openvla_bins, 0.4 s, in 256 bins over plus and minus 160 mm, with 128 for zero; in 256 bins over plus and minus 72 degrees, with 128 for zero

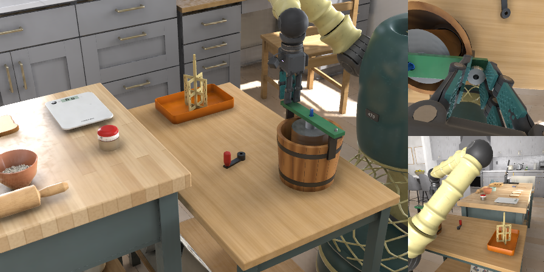R 265 -127 1735, 3 86 51, -30 -47 83, 24. Camera 1010, -2 -86 -50

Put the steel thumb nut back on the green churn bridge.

128 128 129 130 197 169 36
